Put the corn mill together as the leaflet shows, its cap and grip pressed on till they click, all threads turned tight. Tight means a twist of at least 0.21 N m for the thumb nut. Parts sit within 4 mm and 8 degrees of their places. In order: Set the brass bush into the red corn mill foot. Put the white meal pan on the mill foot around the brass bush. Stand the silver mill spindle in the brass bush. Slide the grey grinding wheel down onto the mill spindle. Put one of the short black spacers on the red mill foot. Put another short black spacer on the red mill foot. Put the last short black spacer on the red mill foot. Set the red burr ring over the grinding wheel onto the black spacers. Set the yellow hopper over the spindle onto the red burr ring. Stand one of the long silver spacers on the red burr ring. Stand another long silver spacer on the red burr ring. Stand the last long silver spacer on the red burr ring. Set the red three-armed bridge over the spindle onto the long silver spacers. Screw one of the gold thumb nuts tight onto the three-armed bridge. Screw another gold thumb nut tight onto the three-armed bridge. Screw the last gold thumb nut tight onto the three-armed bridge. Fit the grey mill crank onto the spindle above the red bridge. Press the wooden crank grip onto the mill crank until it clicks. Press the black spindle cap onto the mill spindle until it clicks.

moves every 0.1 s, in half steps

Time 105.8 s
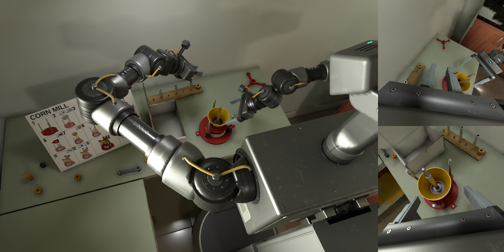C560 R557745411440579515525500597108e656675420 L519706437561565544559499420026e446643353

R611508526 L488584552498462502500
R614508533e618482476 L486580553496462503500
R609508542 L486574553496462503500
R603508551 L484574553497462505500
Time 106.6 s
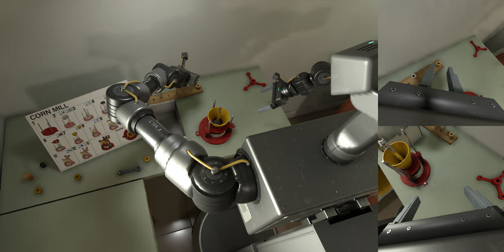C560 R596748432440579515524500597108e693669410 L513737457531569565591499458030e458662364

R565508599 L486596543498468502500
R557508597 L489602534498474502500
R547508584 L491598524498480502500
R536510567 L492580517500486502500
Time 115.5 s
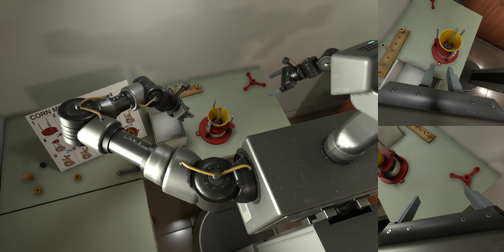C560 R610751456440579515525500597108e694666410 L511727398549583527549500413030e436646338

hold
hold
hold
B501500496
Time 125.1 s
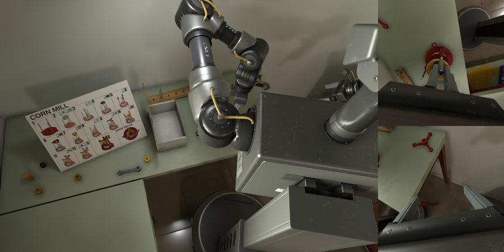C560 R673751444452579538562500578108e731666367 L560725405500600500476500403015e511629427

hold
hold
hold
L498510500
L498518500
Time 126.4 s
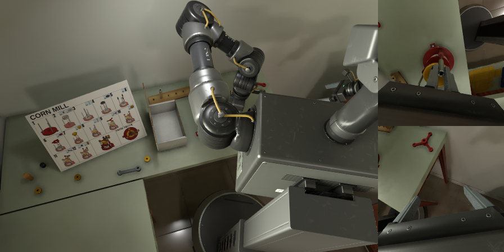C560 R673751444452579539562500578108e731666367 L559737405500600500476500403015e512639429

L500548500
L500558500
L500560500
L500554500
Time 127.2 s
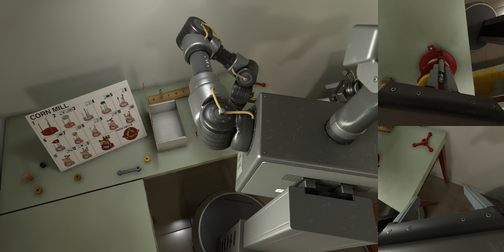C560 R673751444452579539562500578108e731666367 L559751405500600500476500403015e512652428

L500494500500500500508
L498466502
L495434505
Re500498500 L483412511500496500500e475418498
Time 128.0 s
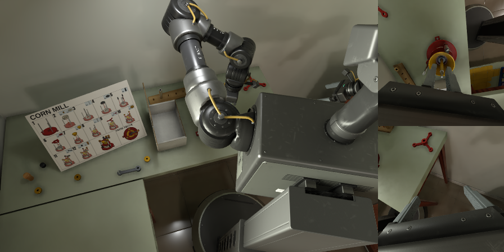C560 R673751444452579539562500578108e731666367 L550727411500600500482500402023e500632425

L420454546498486500500
L412478550498486500500
L407498552500484500503
L405518553500484500500
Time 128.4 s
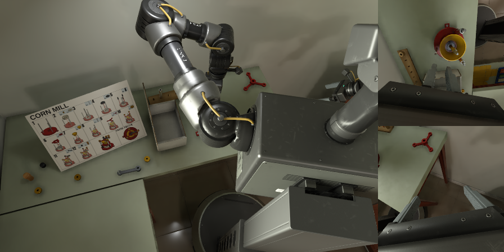C560 R673751444452579539562500578108e731666367 L536723419500600500490500400023e481628417

L403530555500484502500e427520456
L405538555500484502500e442522462
L407542554500484502500e448524465
L409544552500484500500e453526467
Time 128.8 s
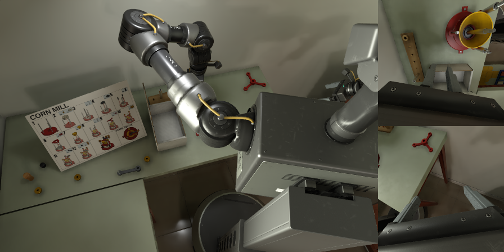C560 R673751444452579539562500578108e731666367 L515731431500600499502499400026e468633409

L410546550502484500500
L408544550502484500503
L410544550500484502500
L411544552500484500500
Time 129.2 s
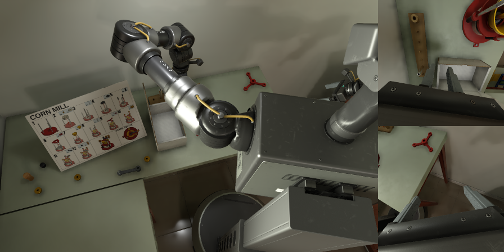C560 R673751444452579539562500578108e731666367 L500738439500600499512499401029e462638404

L411546552502484500500
L411550552502484500500
L414554549502486502500
L425558542500488502500
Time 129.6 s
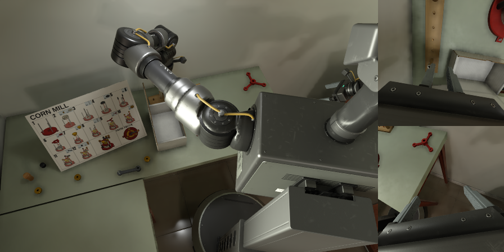C560 R673751444452579539562500578108e731666367 L481749450500600500523499403029e461644404

L442556533500490502503
L461548524
L470538519502494500500
L485522510
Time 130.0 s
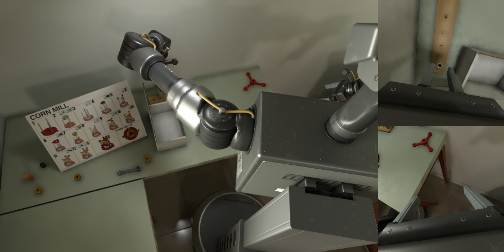C560 R673751444452579538562500578108e731666367 L474758455500600499527499404032e465650407

hold
L500500500
hold
hold
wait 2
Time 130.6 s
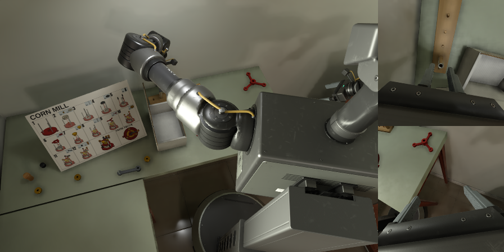C560 R673751444452579538562500578108e731666367 L473759455500600500528500404032e465651407

L500518500
L500534500
L500540500
L502532500
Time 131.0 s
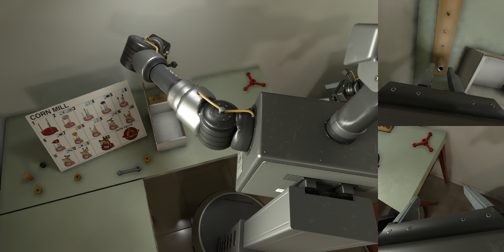C560 R673751444452579539562500578108e731666367 L473763455500600500528500404032e466655408

L500526500
L500524498
L500516500
hold
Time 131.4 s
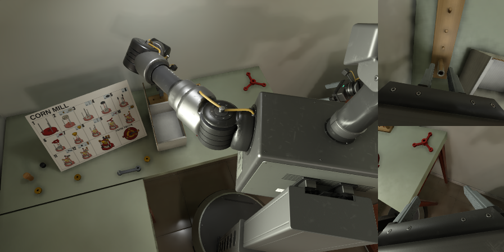C560 R673751444452579539562500578108e731666367 L473768455500600500528500404032e468658408

hold
L500498500500500500475
hold
hold
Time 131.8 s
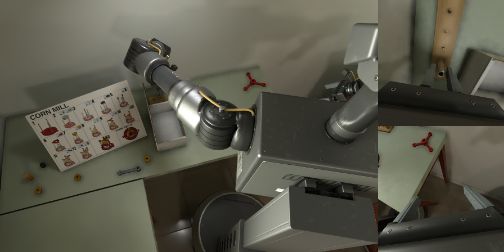C560 R673751444452579538562500578108e731666367 L473768455500600500528500404019e468658408

hold
hold
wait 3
L500482500
L500462500
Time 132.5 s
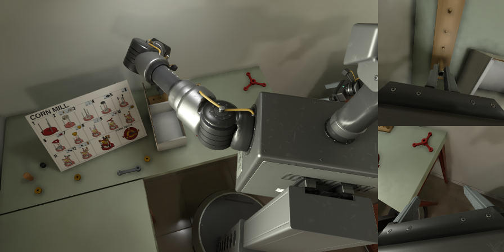C560 R673751444452579538562500578108e731666367 L473767455500600500528500404015e468657408

L502442500
L505434495500498500500
L519428489500488500500
L536430482498476500500
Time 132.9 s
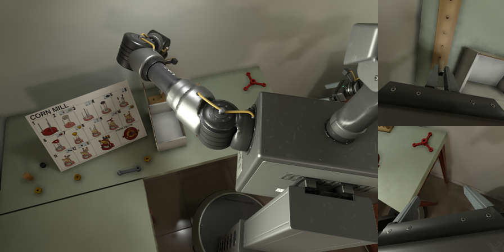C560 R673751444452579538562500578108e731666367 L475755455500600500530500405015e463649406

L555436474498464500500
L566444470498456500500
L580448464500446500500
L587448461500440500500
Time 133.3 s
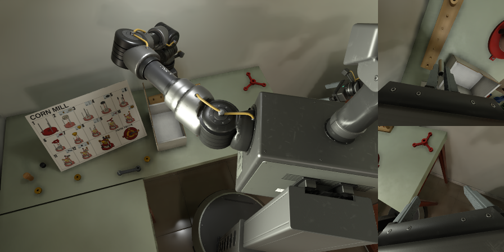C560 R673751444452579538562500578108e731666367 L487744449500600500555500417015e460644403

L592450456500436500500
L596452455500434500500e516480512
L600456455500432498500
L602458452498432498500
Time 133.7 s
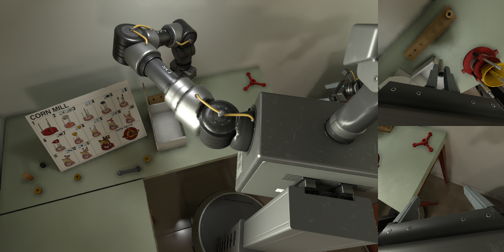C560 R673751444452579538562500578108e731666367 L505734441500600501585501448015e462641405

L604462452498430498500e544474536
L606464452498428500500e559458546
L606464452500426500500e566456547
L602464452500430500500e574458546
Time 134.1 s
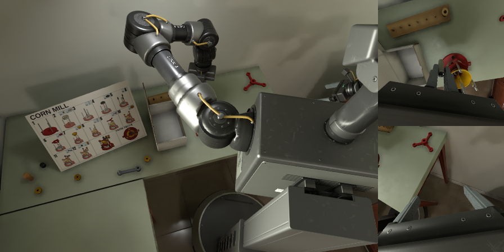C560 R673751444452579538562500578108e731666367 L524727431500600501600500491015e472635413

L585466459500442498500e566456535
L562472470498456498500e552464525
L541494480498470498500
L527516488500480498500
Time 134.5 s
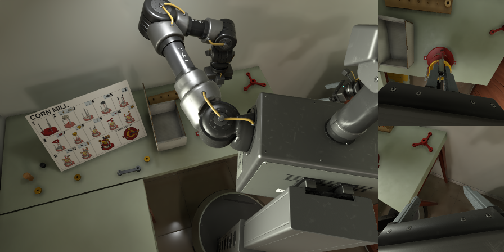C560 R673751444452579538562500578108e731666367 L538722425500600500597500523015e483628418

L513522494500490500500
L504512497
hold
hold
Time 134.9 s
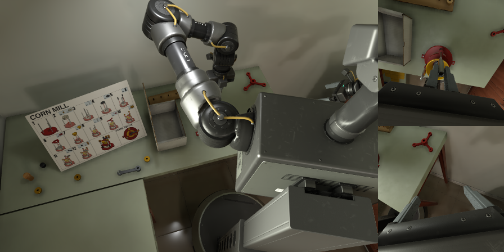C560 R673751444452579538562500578108e731666367 L540725424500600500596500527015e485630419

hold
hold
hold
L500510500
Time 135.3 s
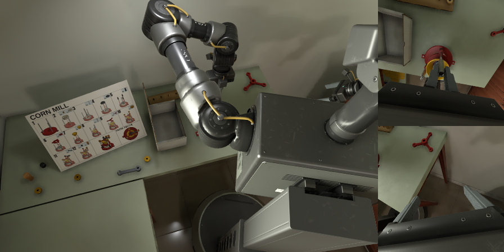C560 R673751444452579538562500578108e731666367 L540725424500600500596500527015e485630419

L500518500
L500524500
L498522500
L498524500
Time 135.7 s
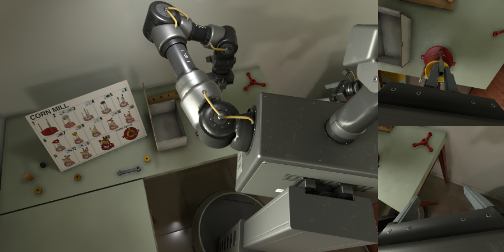C560 R673751444452579538562500578108e731666367 L539729424500600500596500527015e485633420

L500528500
L500534500
L500538500
L500540500
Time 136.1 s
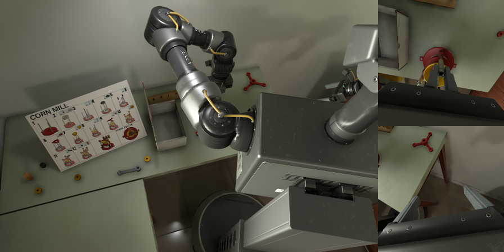C560 R673751444452579539562500578108e731666367 L539735424500600500596500527015e486638421

L500542500
L500548500
L500554498e505534503
L500558498e509538503
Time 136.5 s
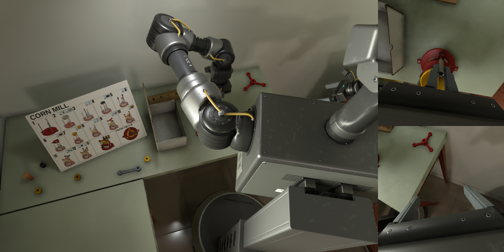C560 R673751444452579539562500578108e731666367 L539746424500600500596500527015e487645421

L500552500e504534501
L500534500e506524501
L500514500
hold
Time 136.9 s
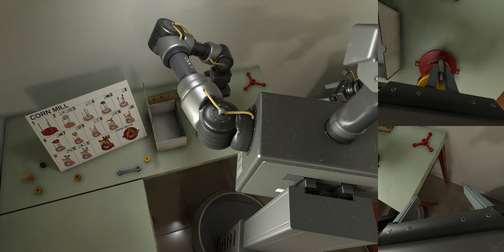C560 R673751444452579539562500578108e731666367 L539751424500600500596500527015e488649422

hold
hold
L500500500
hold
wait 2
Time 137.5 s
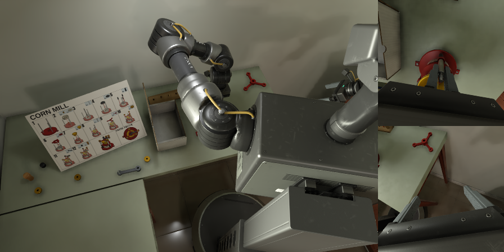C560 R673751444452579538562500578108e731666367 L539751424500600500596500527015e488649422

L500500500500500500510
L500496500500500500508
L500466500
L502434502
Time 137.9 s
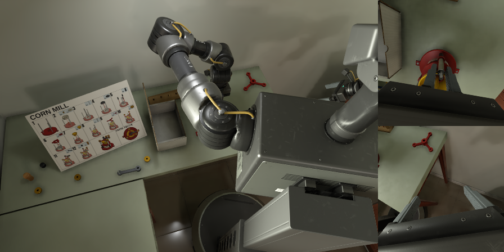C560 R673751444452579538562500578108e731666367 L540748424500600500596500527023e488648422

L510418511504502499500
L519428519508504501500
L533462533512508502500
L547500545517512504500
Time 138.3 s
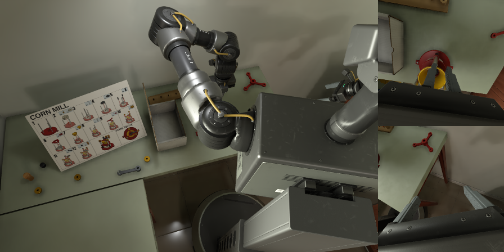C560 R673750444452579539562500578108e731666367 L544737429500600506597499523023e489639422

L564522561523516505500e577510529
L576524576529520504500e587514529
L583524583533522503500e591516527
Re500500500 L585526582533522503504e590526521
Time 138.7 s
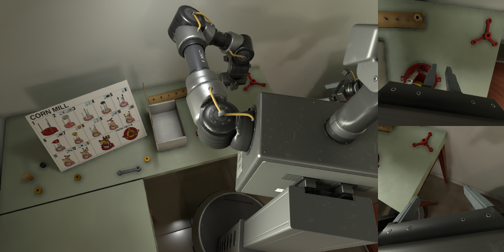C560 R673751444452579538562500578108e731666367 L558742443499597524599498510023e505642427

L585528582535520503500
L585532580535520501509
L581536579532520499500
L578540575530520500506
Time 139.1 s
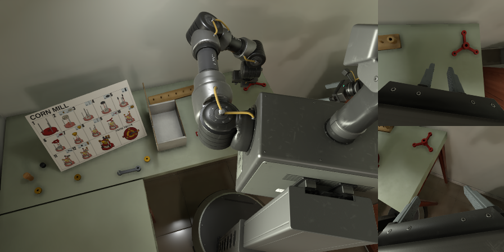C560 R673751444452579539562500578108e731666367 L574748458503590544600498497037e520649429

L576542574530520500500
L577546571530520498505e558546495
L575552570530518496500
L573558566530518496503e552570484
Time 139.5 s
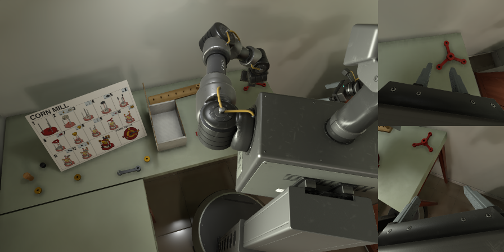C560 R673751444452579539562500578108e731666367 L589757471510580559599499484046e532658428

L561566556526516496500e535584479
L545568546520512497500e531586475
L531562532514508498500e522574474
L524550523510506499500e517562475
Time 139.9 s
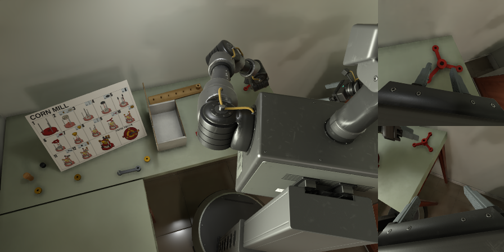C560 R673751444452579538562500578108e731666367 L598769480516572567597500477046e539673424

L514530512506504499500
L505514505504502497503
hold
hold
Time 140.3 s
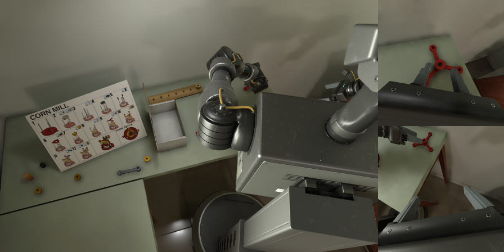C560 R673751444452579539562500578108e731666367 L600772481517571568597500476049e540678422

hold
hold
hold
L501510508
L503522518
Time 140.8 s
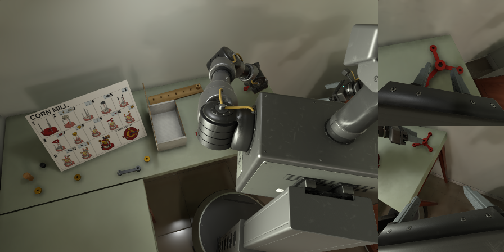C560 R673751444452579538562500578108e731666367 L599772481517571569597499476049e541679422

L506528523
L506522525
L505518521
L502516516
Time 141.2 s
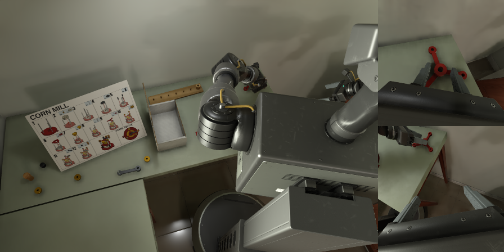C560 R673751444452579538562500578108e731666367 L601777486517571568597499476049e545683419

hold
L500504502
hold
L500500500500500502471
hold
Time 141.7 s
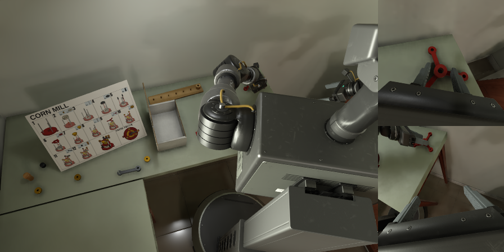C560 R673751444452579539562500578108e731666367 L601778487517571568597500476049e547685418

L500500500500500500500
hold
hold
hold
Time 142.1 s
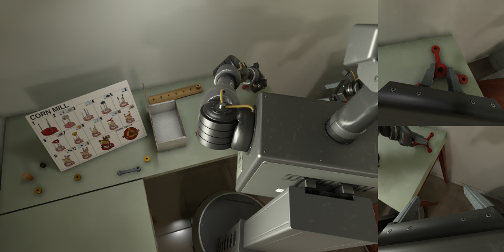C560 R673751444452579539562500578108e731666367 L601778487517571568597500476029e547685418

hold
hold
L499466496
L499432490500502500500
L500398484500504500500
